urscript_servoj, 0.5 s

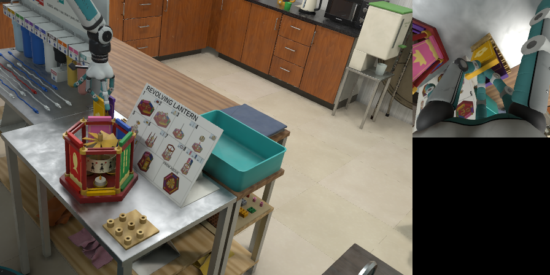R joints -2 48 96 0 36 6, 619 25 997, 0 0 -100, 100 -7 0, 11, tips 0 -14 147, 111 -36 131, 7 11 148, -8 11 147, -110 -36 132. Torso joints 883. Base. Camera -258 -1159 1715, 70 51 -50, 65 -75 14
servoj([-0.0420, 0.8458, 1.6728, 0.0037, 0.6226, 0.1090])
rq_move(237)
set_thumb([0.000, -0.014, 0.147])
set_index([0.111, -0.036, 0.131])
set_middle([0.007, 0.011, 0.148])
set_ring([-0.008, 0.011, 0.147])
set_little([-0.110, -0.036, 0.132])
set_torso([0.883])
set_base([0.000, 0.000, 0.0000])

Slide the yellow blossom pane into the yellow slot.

servoj([-0.0423, 0.8314, 1.6776, 0.0037, 0.6322, 0.1093])
rq_move(247)
set_thumb([0.000, 0.013, 0.128])
set_index([0.101, -0.033, 0.139])
set_middle([-0.005, -0.009, 0.131])
set_ring([0.005, -0.009, 0.132])
set_little([-0.102, -0.033, 0.139])
